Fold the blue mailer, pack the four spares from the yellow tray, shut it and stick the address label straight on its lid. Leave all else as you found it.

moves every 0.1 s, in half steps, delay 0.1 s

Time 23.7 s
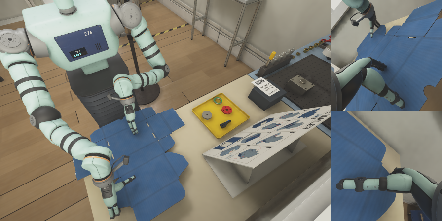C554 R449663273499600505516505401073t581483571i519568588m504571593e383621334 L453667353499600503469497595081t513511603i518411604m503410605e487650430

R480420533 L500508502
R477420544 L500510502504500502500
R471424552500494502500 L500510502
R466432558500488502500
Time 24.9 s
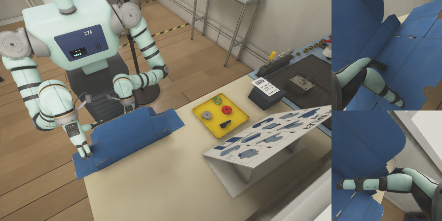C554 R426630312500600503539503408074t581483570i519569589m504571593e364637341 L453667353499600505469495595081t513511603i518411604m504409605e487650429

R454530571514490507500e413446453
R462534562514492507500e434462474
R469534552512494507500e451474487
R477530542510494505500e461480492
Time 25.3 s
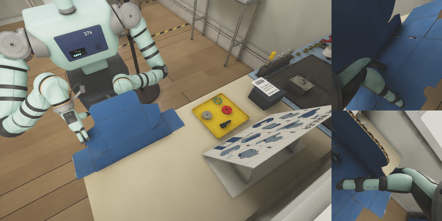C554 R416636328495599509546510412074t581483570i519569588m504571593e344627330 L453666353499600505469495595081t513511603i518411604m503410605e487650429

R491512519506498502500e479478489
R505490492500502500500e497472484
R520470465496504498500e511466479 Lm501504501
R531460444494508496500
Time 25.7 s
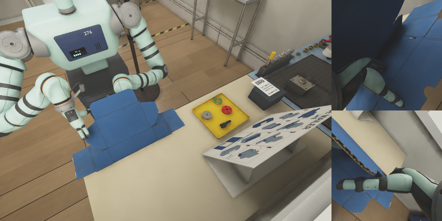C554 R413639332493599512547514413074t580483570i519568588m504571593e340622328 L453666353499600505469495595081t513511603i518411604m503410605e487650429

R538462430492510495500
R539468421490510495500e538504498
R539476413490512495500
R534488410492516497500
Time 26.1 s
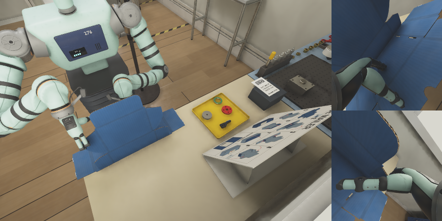C554 R421632316496600507542508409074t580483570i519568588m504571593e346618325 L453667353499600505469495595081t513511603i518411604m504410605e487650429

R518500409496516498500
R500508410498514498500
R473510416498512498500
R453510427498508500500 Lm500504502
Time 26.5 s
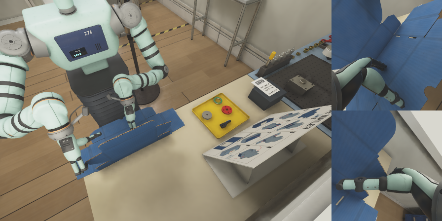C554 R426632296498600505531505405074t580482570i519568588m504571593e352618325 L453667353499600505469495595081t513511603i518411604m504410605e487650429

R465504456
R487500487498502498500
R500498500
hold
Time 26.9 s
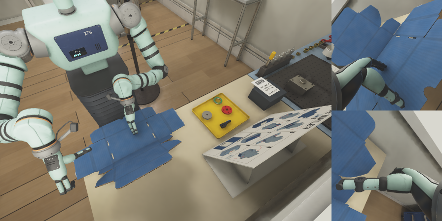C554 R419633286499600505528505404074t580482570i519568588m504571593e347618325 L453666353499600505469495595081t513511603i518411604m503410605e487650429

hold
hold
R502498500
hold
R502498500
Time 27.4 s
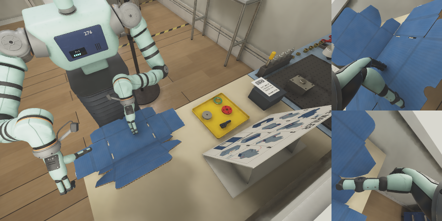C554 R419633286499600504527504404074t580482570i519568588m504571593e347618325 L453666353499600505469495595081t513511603i518411604m503410605e487650429

hold
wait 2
Rt495498504i500501504m500501501 Lm501505502
Rt478498518i499508513m500504505
Rt459501527i499516515m500508507
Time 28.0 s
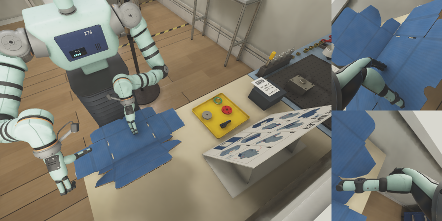C554 R419633285499600504527504404076t578481573i519569591m504571594e347618325 L453666353499600505469495595081t513511603i518411604m503410605e487650429

Rt448507526i499517510m500513509
Rt456509516i499509504m500512507
hold
Ri500502500m500505502
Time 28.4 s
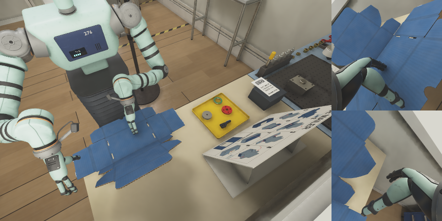C554 R419633285499600504527504404080t522487602i518587605m504586604e347618325 L453666353499600505469495595081t513511603i518411604m504410605e487650429

Rt493502501 Lm500505501
hold
hold
R515498521498476500500 L504496502490512499500t500495501i500505501m500507500
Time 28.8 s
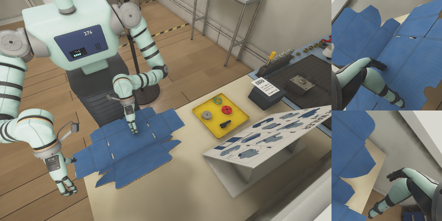C554 R419634285499600504527504404080t513489603i518589604m504590606e347618325 L453667353499600505469495595081t513511603i518411604m503410605e487650429

R529498540498450498500 L510484503476524497500t500490501i500510501m500511500
R533502548500440498500 L514474503470530498500t500488501i500512501m500511500
R533510550500440498500e499522512 L512472503468530496500t500487500i500512500m500512500
R533518548500440498500e503528516 L510474505468528496500t500488500i500511500m500512500
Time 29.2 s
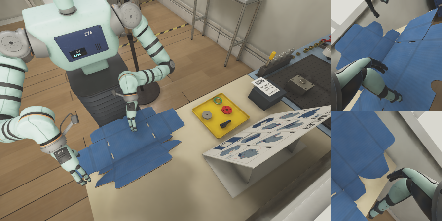C554 R425635293498600503559503420080t513490603i518589604m504590606e346619326 L455663352501599487486513598065t513500605i518422606m503422605e496646435

R531526546500440496500 L511476509468530498500t500488500i500511500m500511500
R531532546500440496500 L507482520466530500500t500494500i500503500m500502500
R531538546500440498500 L504486530466528504500t501480497i500511499m500506499
R531538546500440498500 L500490540466528506500t500498500i500503500m500502500
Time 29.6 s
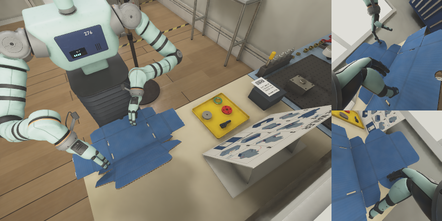C554 R433641303499600502589502455080t513490603i518589604m504590606e346625329 L457658354497593463507537593043t513488605i518433606m503432605e507639446

R531538546500442496500 L499492544466530506500t501489498i500510498m500507499
R531540546500442496500e527524516 L495496550466528506500t500507501i500498500m500500501
R531540546500440498500e535520516 L493502555468524508500
R531540546500440498500e539514514 L492510557473520510500t499507501
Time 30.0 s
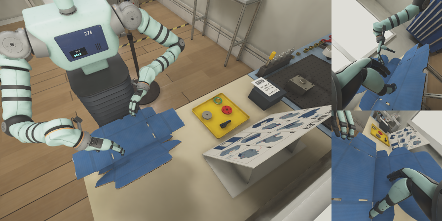C554 R440651313500600501600500499080t513490603i518589604m504590606e350630332 L456657364483581443523559577031t513481604i518439605m503437605e511633465

R531542544498442498500 L487516555477518509500m500499500
R526556538498450498500 L487528545482512507500
R520566529500460498500 L488542531488506505500
R509554517500478498500 L493550512494498502500
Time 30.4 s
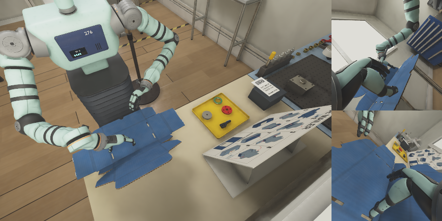C554 R447663322501600501592499539080t513490603i518589604m504590606e359633335 L454662374472569434527572564038t513486605i518436605m503435606e503635482

R500532506 L498548498498492500500
R498514500 L498528496
hold
Rt501500500
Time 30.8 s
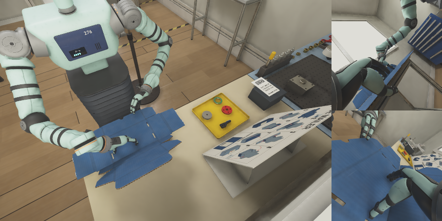C554 R448668323503600501590497544080t512489603i518589604m503590605e361635338 L453670374474568431525573563038t513486605i518436605m503435605e494641486

R498510500
hold
L500498500
Rt501502501 L503498492
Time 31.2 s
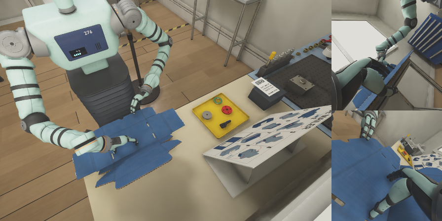C554 R448668323503600501590497544080t512489603i518589604m504590605e361635338 L453670374474568432525573563038t513486605i518436605m503435605e494641486

L513496477
Rm500500501 L512486475
L505474488502498500500
L502464496504500498500
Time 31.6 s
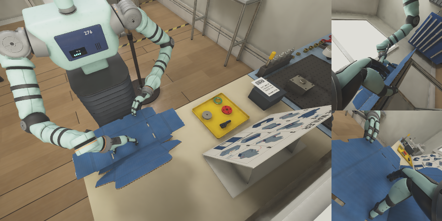C554 R448668323503600501590497544080t513489603i518589604m504590605e361635338 L455668370474568432525573564038t513486605i518436605m503435605e497641482

L503456492506500498500
L505454486510500497500
Rm500500502 L507456480512502495500t499497500
Rt502503501 L508458473516502493500t499495500
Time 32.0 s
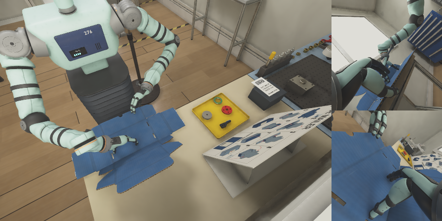C554 R448667323503600501590497544080t512488603i518589604m503590605e361635338 L456660369475573436526569568042t514490605i518436605m503435605e505636478

L510462465520502493500
L513468459523502491500t498493499
Rm501500501 L517474455525502488500t498492499
Rm501500501 L521480451523502491500t498491499
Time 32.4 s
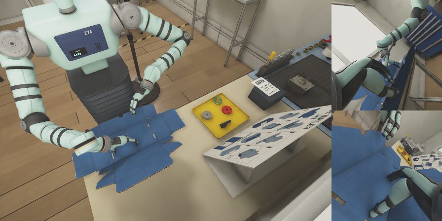C554 R448667323504600501590496544080t513489603i518589604m503590606e361635338 L459653362479583448531556577042t514490605i518436605m503435605e518624462

L523488448521502491500
Rm502499501 L523498450519502491500t497491499
L521506455518502493500t497491499
L520510461514500493500t497491499
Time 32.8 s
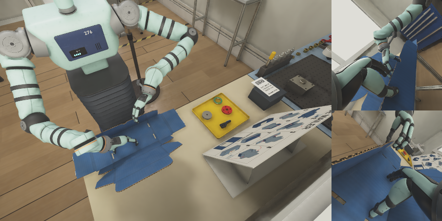C554 R448667323504600501590496544080t513490603i518589604m502590606e361635338 L464653352484591462535541584039t514488604i518436605m503435605e525610445

L516514467512500493500e501472454
Rm503499500 L507506484t496493499e502482474
L496486506496500500500e502500508
L490474525488500505500e502512534
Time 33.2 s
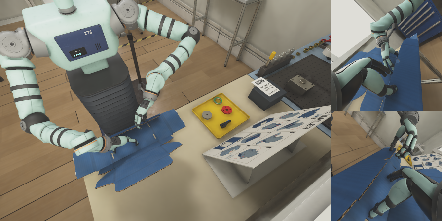C554 R448668323503600501590497544080t513489603i518589604m503590605e361635338 L466654347487594468536534587034t513482604i518436605m503435605e526605436

Rm503498501 L482466535484500507500t497498500e501518546
L482462535486500505500t498500500e501512542
L488458525490500505500t499501500e504496528
L493464512494500502500t499502500
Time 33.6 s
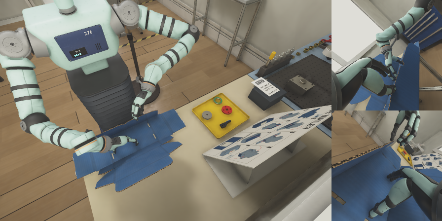C554 R448668323503600501590497544080t513489603i518589604m503590605e361635338 L463647354484590459534544583033t511481604i518436605m503435605e526607445

L494482504t501504501
Lt502504501
hold
Rm503497502
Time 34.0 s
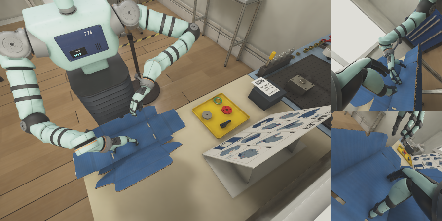C554 R448668323503600501590497544080t513489603i518589604m503590605e361635338 L463643355483589458534545582037t512485605i518436605m503435605e527606447

Lt501501500e496512504
Le487540515
R496512502500498504500 Le477566521
Rm504497501 Le467580524
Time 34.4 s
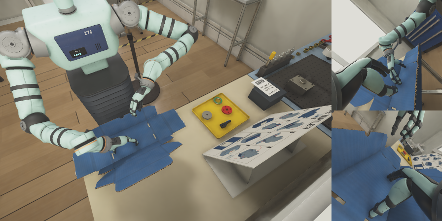C554 R448668323503600501590497544080t513489603i518589604m503590605e361635338 L462643355483589458534545582038t513486605i518436605m503435605e526610448

Rt500503500 Le457588523
Le445592521
Le431596516
Rt500504501m504496501 Le416598509
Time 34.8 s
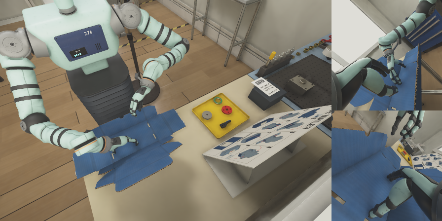C554 R448668323503600501590497544080t513489603i518589604m503591605e361635338 L463643355483589458534545582038t513486605i518436605m503435605e516628453

Rt500504501 Le402596502
Rt500505501 Le395586492
Rt500506502m503495502 Le427552491
Rt500507502
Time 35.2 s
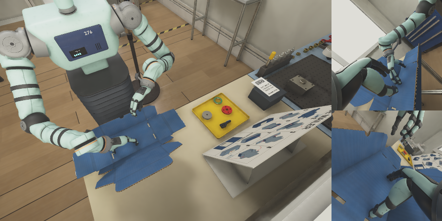C554 R448668323503600501590497544080t513489603i518589604m504591605e361635338 L462643355482589458534546582038t513486605i518436605m503435605e496648454

Rt500508502
Rt500508502m503494502 L500498500
Rt500509502
hold
Rt500507501
Rt500506501m503493502
Rt500505500
Rt500503500
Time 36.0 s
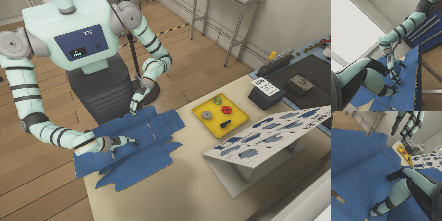C554 R448667323503600501590497544080t513491603i518589604m504591605e361635338 L462643355483589458534545582038t513486605i518436605m503435605e493650454

Rm502492502
Rt499504500m502492501
Rm502492501
hold
Rm502491502
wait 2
L533496520515504491500t500505500i500495500m500496500
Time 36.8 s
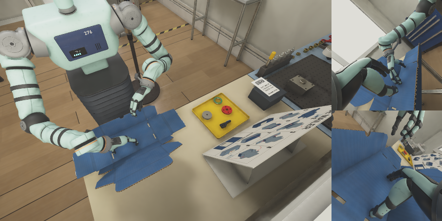C554 R448668323503600501590497544080t513490602i518589604m504591605e361635338 L462643355483589458534545582038t513486605i518436605m503435605e493650454

L565494540533510482500t500510500i500489500m500490500
Rm502490502 L577494547539512478500t500515500i500485500m500485500e598414500
L577496547539512478500t500518500i500483500m500483500e584414501
L571506548535512478500t500516498i500486499m500484499e561426512
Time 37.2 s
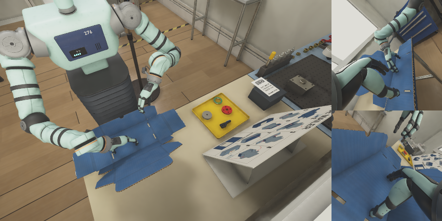C554 R448668323503600501590497544080t513490602i518589604m504590605e361635338 L474643362492597476543525587056t513495605i518426605m503426606e508638454

Rt500504501 L565520550527512480500i500491499e536448528
L555540551515510485500e507482550
L545558551503508490500m500499500e482512563
L539566550497508490500e466524570
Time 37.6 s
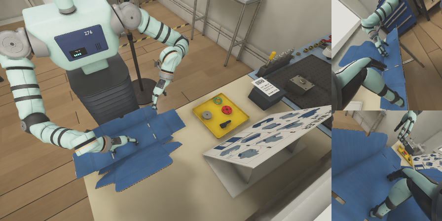C554 R448668323503600501590497544080t513490602i518589604m504590605e361635338 L489649374505600495552502585081t513510603i518412604m503411605e516628462

L529566550498508492500e460524567
L498558558498504494500e456522567
L468546560e456518565
L472522538e472510538
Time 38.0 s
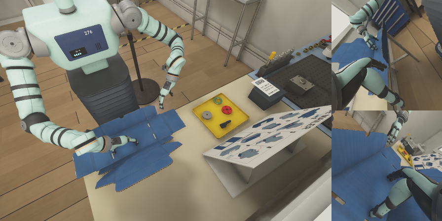C554 R448668323503600501590497544080t513490602i518589604m504590605e361635338 L494663386509599492557501582081t513511603i518412605m503411605e507633478

Rm502491503 L491504513502500500500
L498500500
hold
hold
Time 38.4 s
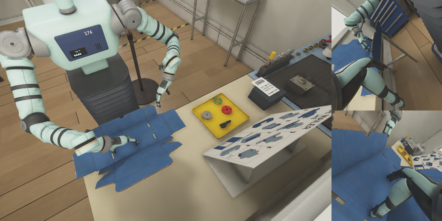C554 R448667323503600501590497544080t513491602i518589604m503590606e361635338 L491666391510599493557501582081t513511603i518412605m503411605e503634483

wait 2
Rm502491501
L485496491
L460496474
L456492463
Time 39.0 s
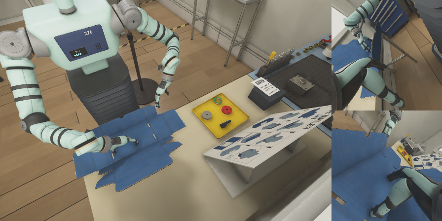C554 R448667323503600501590497544080t513490602i518589604m503590605e361635338 L488666389510599493557500582081t513511603i518412605m503411605e504635482

L480484461
L500478462500500502500e515504453
L508478461m500499500e515500453
L507480459502500504500e517496453
